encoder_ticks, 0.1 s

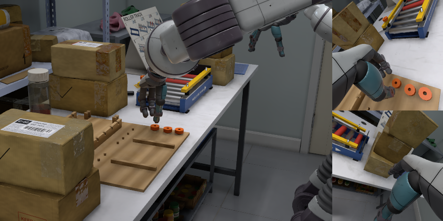R joints -19 22 52 138 44 -81 5, 304 -562 167, 0 0 -100, 94 -34 0, 119, tips 21 -14 152, 30 130 154, 6 130 155. L joints 88 53 -102 114 46 -37 33, 597 112 68, 0 0 -100, -70 72 0, 36, tips 21 -30 153, 34 -86 155, 9 -87 154. Torso joints 514. Base. Camera 146 1513 617, 26 -90 -34, -96 -29 3
1836,2303,2644,3614,2552,1129,2109,119,21,-14,152,30,130,154,6,130,155,3054,2654,888,3350,2573,1623,2427,36,21,-30,153,34,-86,155,9,-87,154,514,0,0,2048

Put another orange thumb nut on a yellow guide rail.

1836,2302,2644,3614,2552,1129,2109,119,21,-14,152,30,130,154,6,130,155,3049,2652,888,3349,2565,1624,2431,37,21,-30,153,33,-87,154,9,-87,154,514,0,0,2048
